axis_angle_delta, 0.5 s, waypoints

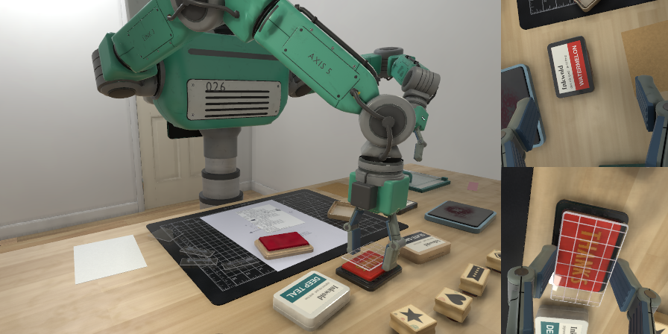R 589 -47 784, 0 0 -100, 100 6 0, 50. L 400 320 872, 10 -48 -87, -100 -5 -8, 87. Base. Camera 869 -475 1042, -80 55 -23, 56 83 0

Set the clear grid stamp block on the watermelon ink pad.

right position: 0.0 0.1 0.0; rotation: 0.11 -0.82 -0.56 0.1; gripper: 7.7
left position: 0.0 0.1 0.0; rotation: -0.08 -0.98 0.20 0.2
base: 0.0 0.1 0.0
